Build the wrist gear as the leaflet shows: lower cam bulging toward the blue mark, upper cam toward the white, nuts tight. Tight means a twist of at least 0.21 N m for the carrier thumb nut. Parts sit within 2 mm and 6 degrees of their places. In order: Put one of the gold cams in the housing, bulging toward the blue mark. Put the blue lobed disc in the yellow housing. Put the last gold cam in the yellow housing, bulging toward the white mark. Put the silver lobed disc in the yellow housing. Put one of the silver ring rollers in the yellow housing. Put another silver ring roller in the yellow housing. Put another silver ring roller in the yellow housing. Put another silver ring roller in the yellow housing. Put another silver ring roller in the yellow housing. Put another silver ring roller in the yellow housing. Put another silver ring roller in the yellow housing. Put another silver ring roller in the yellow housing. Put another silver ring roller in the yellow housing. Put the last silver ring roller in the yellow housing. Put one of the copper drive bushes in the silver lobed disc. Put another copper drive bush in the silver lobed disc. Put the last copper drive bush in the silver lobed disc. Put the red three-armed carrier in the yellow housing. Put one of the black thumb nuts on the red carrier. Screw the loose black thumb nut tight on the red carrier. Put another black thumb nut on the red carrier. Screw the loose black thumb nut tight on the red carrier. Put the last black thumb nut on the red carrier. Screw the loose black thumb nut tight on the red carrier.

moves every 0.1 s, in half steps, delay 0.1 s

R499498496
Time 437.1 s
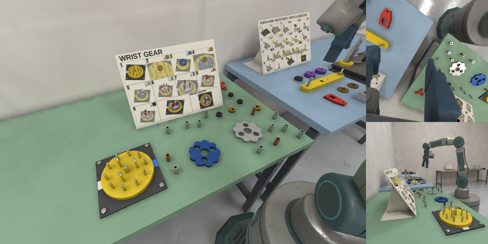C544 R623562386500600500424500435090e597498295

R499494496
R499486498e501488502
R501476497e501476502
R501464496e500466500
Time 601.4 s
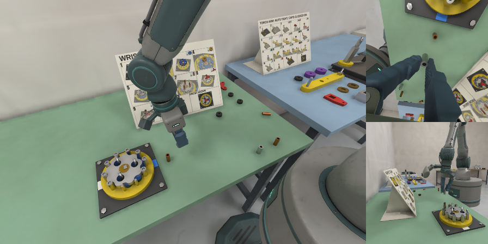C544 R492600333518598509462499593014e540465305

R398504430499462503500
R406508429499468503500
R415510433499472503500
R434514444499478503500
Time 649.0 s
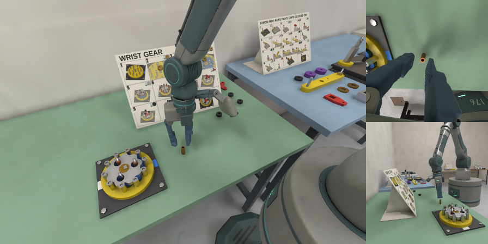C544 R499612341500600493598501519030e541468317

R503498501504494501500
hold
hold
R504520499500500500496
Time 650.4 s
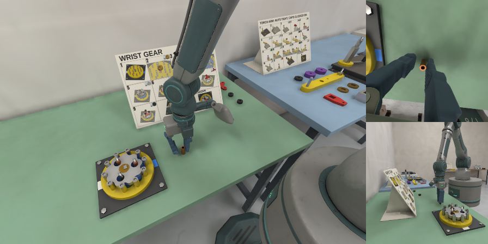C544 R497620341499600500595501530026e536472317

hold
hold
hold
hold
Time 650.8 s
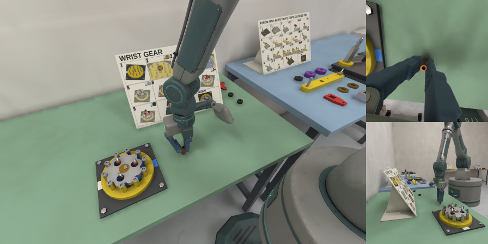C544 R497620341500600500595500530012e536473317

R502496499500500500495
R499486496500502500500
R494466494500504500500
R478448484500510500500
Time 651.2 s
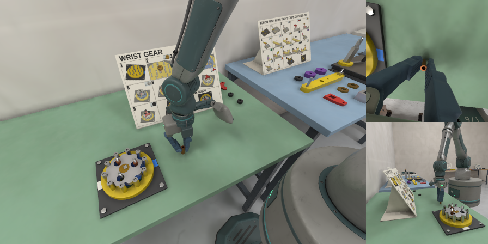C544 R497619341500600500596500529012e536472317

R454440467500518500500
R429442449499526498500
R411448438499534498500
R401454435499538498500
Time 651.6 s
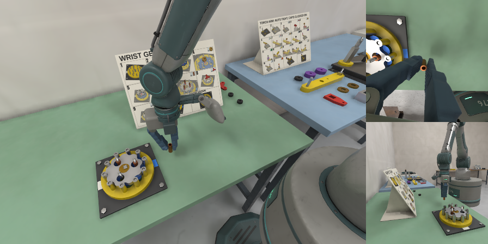C544 R485606333501600501599499513012e538468309

R398460432499540498500
R403470432497536499500
R408480437498530501500
R425490448498522501500
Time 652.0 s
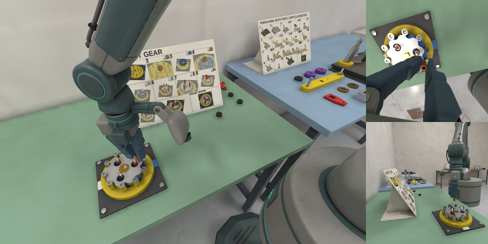C544 R463599318503600500599497485012e530471300

R446502463498516501500
R468508479
R489504491499502503500
hold
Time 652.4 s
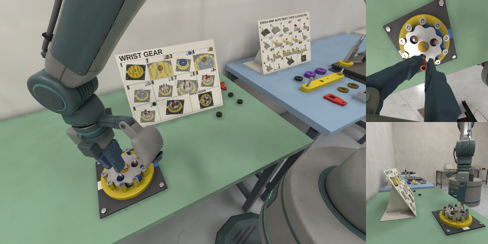C544 R452600311504600499597496475012e523477296

hold
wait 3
R503496501
hold
hold
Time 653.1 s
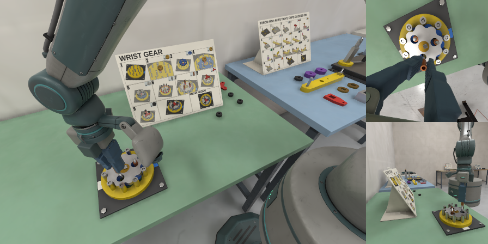C544 R452600311503600499597497475012e523477296

hold
R503502501
R503506501
R503508501
R504508501
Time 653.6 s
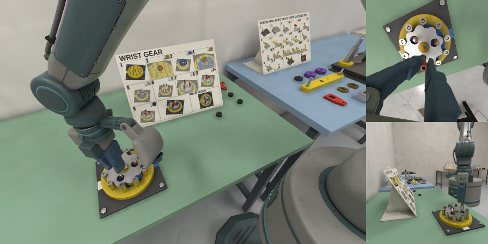C544 R452601312503600499597497475012e522477296

R504514501
R504524499
R506536498
R503546497
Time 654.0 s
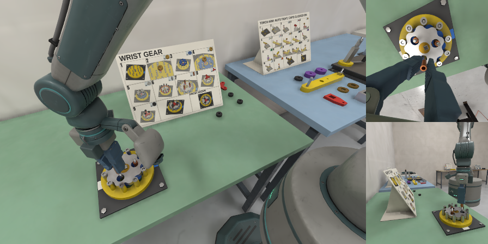C544 R452602312502600499597498475013e522478297

R502530499
R502510499
R504508501
R504512501
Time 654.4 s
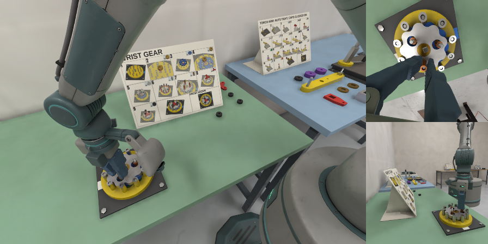C544 R452609312503600499597497475012e519481297

R504512501
R504512501500500500504
hold
R503502501
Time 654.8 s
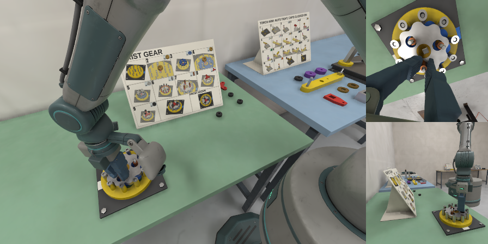C544 R452612312503600499597497475012e518482297

hold
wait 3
R502498499500502500515
R502498499500502500508
hold
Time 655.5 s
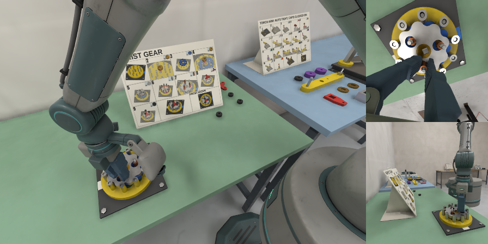C544 R452612312503600499597497474020e517483297

hold
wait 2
R503498501
R504496501
R504492501
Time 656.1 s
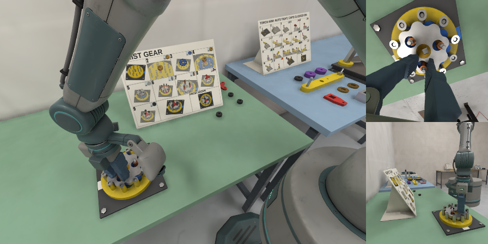C544 R452612312503600499597497474020e517483297

R504484499
R504474499
R504464499
R504464501
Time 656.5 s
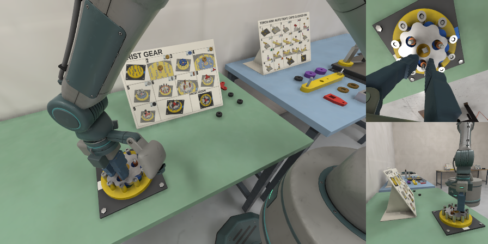C544 R452610312503600499597497474020e519481297

R502470499
R502480499
hold
hold
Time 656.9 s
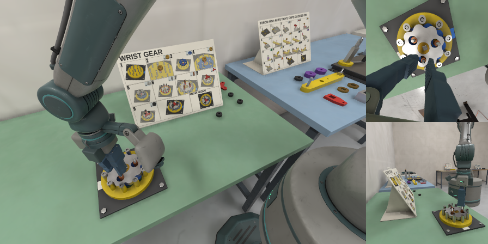C544 R452604312503600499597497474020e521478297

hold
R504488501500500500540
R507480502500500500540
R528478514500504500540
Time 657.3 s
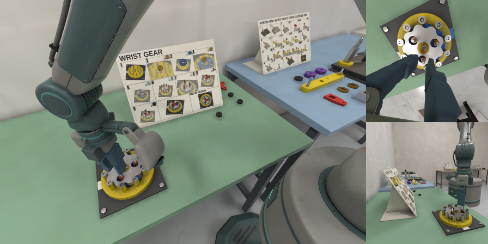C544 R452602312503600499597497474026e522478297

R552482532500508500539
R577488549497512499500
R592496559499514498500
R600500563499516498500
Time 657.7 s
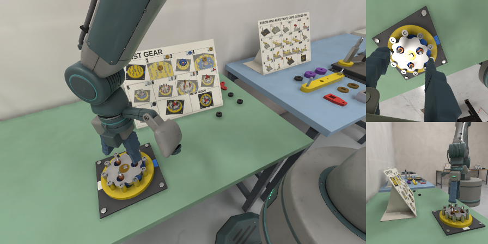C544 R465600320503600498595496468076e528472300

R604502563499518498500
R605504567499518496500
R606506569501518496500
R604506570501518496500
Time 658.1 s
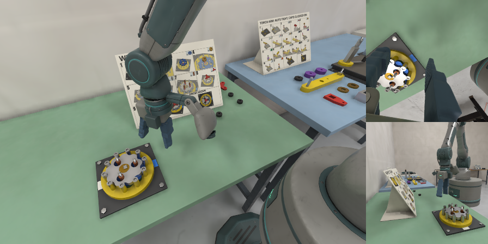C544 R487601334504600497589495456076e539466307

R604504570501518496500
R603504572499518498500
R603506572499518498500
R599506573501518496500
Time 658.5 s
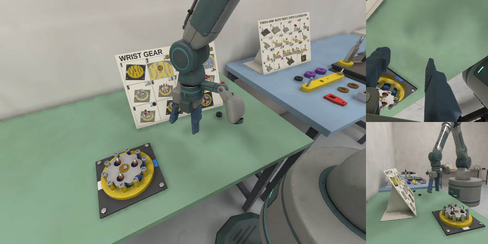C544 R509603349504600495582494444076e549463315

R598506576501518496500
R596506578501516496500
R595506581501516496500
R592506584501518496500
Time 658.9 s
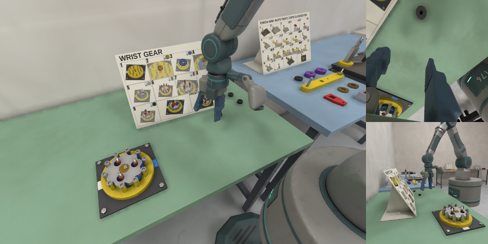C544 R530605365505600493574492433076e558463325

R587508588501518497500
R582510591501516497500
R575508598501514497500
R567510605499514496500
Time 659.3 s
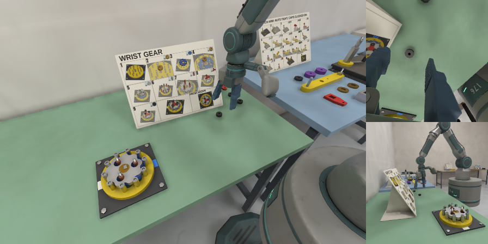C544 R549607384505600492565490425076e567466336

R556512608499514496500
R541514615501512497500
R525514618503510497500
R509516619501508497500
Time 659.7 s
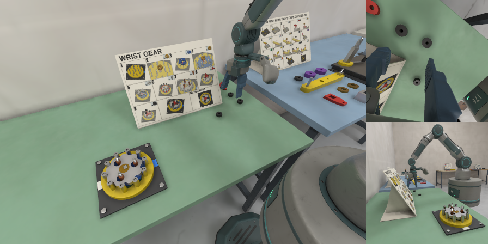C544 R560610409505599490557489419076e573476350

R494518618502506499500
R482520609502504499500
R477520593
R480524567504502499500
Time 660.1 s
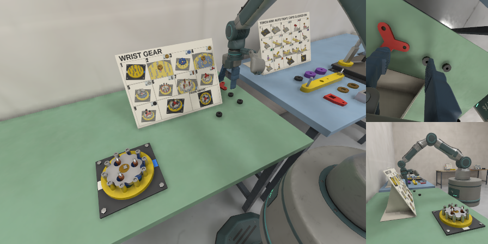C544 R559614433506599488553487416076e573492364

R484526543
R492516520
hold
R497496499
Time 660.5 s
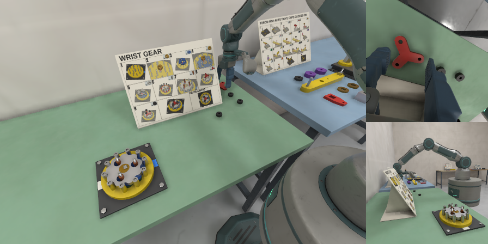C544 R557619441506599489553488416076e571503370

hold
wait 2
R499496496
hold
R499496496
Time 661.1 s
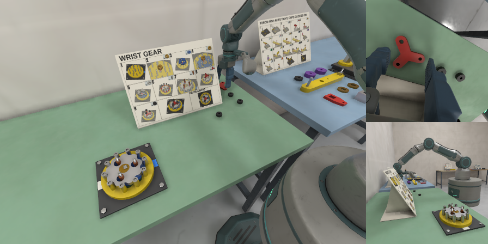C544 R556618441506599490553488416076e571503370

hold
hold
R499512498
R500526500500502500500
R501526502
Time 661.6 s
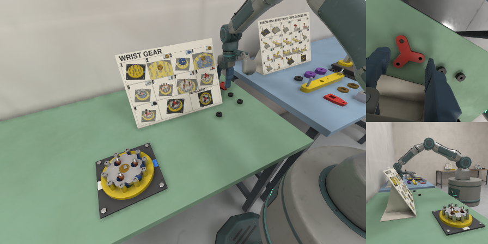C544 R556619441506599490553488416076e571503370

R499516503
R498504501
hold
hold
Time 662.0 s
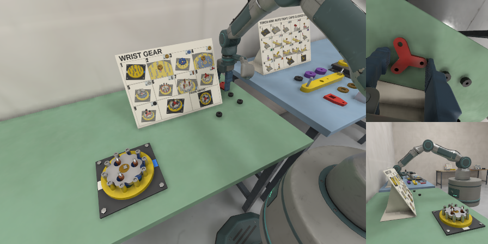C544 R556624442506599490552488415076e571507372

hold
R501498497500500500484
hold
hold
hold
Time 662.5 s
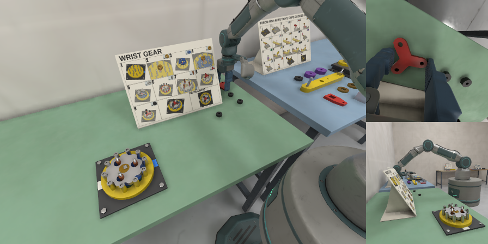C544 R556624443506599490552488415065e571507372

R501488491
R505472482500498500493
R511458461500496500500
R520452433500494500500
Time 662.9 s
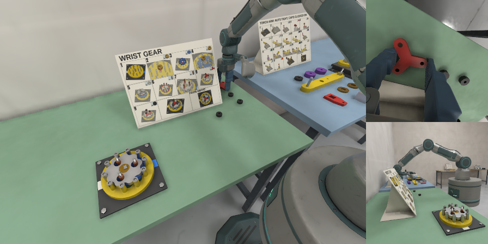C544 R556622441506599490553488416065e571504371

R525456408500492500504
R524462391500490500500
R513470383500486500500
R497474379497482499500
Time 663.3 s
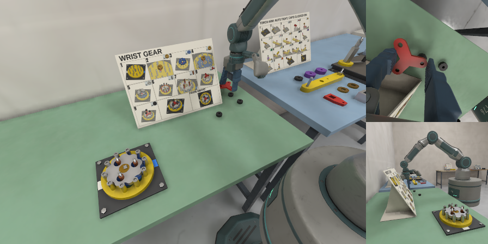C544 R561614423506599491558489419065e574486360

R481478380497478499500
R464482388497476499500
R451484394498474501500
R440484399498472501500
